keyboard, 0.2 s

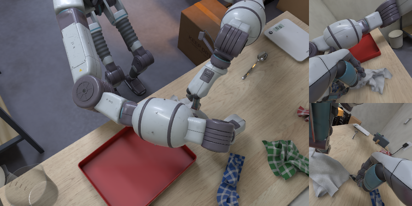R 258 919 388, 1 100 1, 79 -1 61, 0, tips 19 46 152, 31 59 151, 7 57 149. L 149 839 498, 0 100 0, 59 0 81, 0, tips 18 -60 147, 34 -57 152, 4 -66 155. Base. Camera 1790, 0 87 50, 100 0 0

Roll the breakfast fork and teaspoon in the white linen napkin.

L> a3 w2 thumb -2 12 4 index 1 -7 3 middle 0 -4 2
